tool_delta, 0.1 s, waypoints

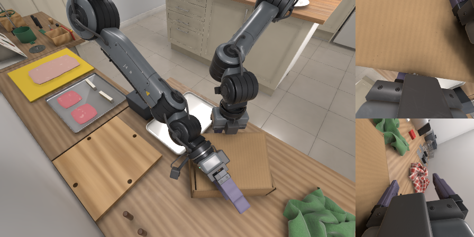R 135 455 101, 57 38 -73, 2 -89 -45, 92. L 145 489 298, 0 100 -5, -100 0 -3, 28. Base. Camera 1446, -1 79 61, 100 1 0

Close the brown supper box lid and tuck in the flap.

R503494492489500492502 L496500498500501500500 B500500500
